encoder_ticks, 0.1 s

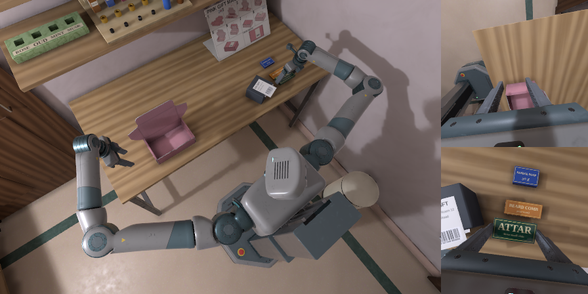R joints 102 84 -96 104 -92 84 -157, 530 -576 57, 21 0 -98, -4 -100 -1, 114. L joints 104 62 -91 90 -70 95 -63, 598 405 147, -2 -26 -97, 100 -6 0, 62. Torso joints 531. Base. Camera 41 302 1205, 30 -24 -92, -61 -79 1
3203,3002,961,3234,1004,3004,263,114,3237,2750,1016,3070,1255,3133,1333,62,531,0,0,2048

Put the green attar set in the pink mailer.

3212,3000,968,3232,1009,3020,262,106,3237,2750,1017,3070,1255,3133,1333,62,531,0,0,2048
